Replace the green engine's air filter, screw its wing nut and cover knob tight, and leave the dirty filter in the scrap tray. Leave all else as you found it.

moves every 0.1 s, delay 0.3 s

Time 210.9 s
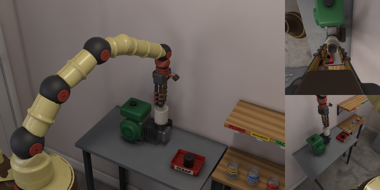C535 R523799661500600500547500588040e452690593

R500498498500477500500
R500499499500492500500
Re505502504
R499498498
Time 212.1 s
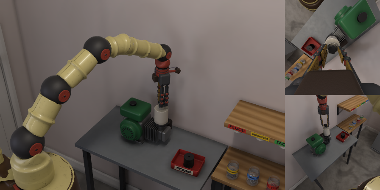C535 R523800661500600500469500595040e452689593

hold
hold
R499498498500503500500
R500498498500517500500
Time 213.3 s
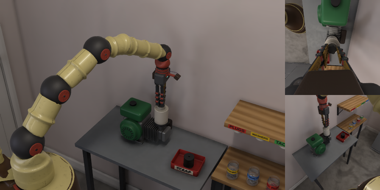C535 R523800661500600501552499586030e452689593

R499498498500557501500
R499498498500557501500
R499498498500556501500
R499498498500556501500
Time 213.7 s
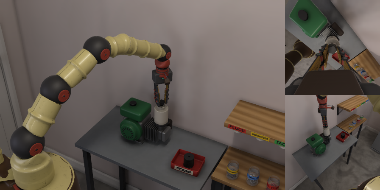C535 R523800661501600500598499518030e451689593

R499498498500557501500
R499498498500557501500
R499498498500557501500
R499498498500556501500
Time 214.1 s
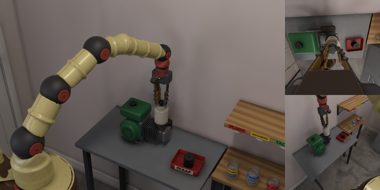C535 R523800661501600500585499447030e451689593

R499498498500556501500
R499498499500557501500
R499498499500557500500
R499498499500557500500
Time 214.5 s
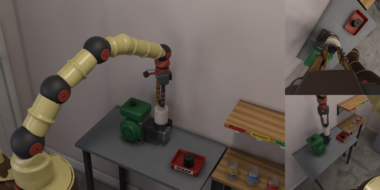C535 R523800661500600499506499400030e451689593

R499498499500555500500
R499498498500550500500
R500498498500543500500
R500498498500536500500
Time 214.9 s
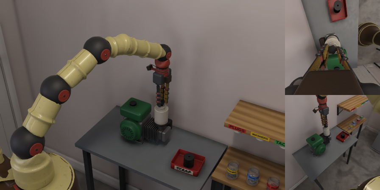C535 R522800661500600499437500422030e452690593

R500498498500531500500
R499498498500527500500
R499498498500524500500
R499498498500521500500
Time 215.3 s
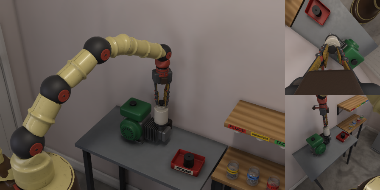C535 R522800661500600500401500485030e452690593

R500498498500518501500
R499498498500511501500
hold
hold
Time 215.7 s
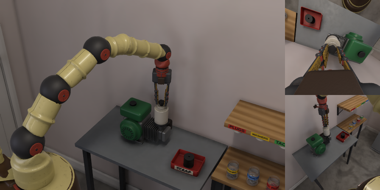C535 R522800661500600500401500515030e451689593

R499498498500503500540
R499498497500503500540
R499498497501502501540
R499498497500501501540
R500497498500501500540
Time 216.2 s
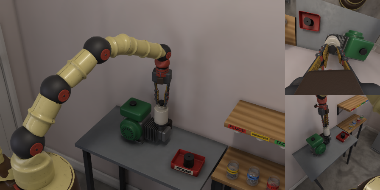C535 R522800661500600500403500526030e451690593

R500497499500500500540
R500498499500500500540
R500498499500500500540
R500493499500501500540
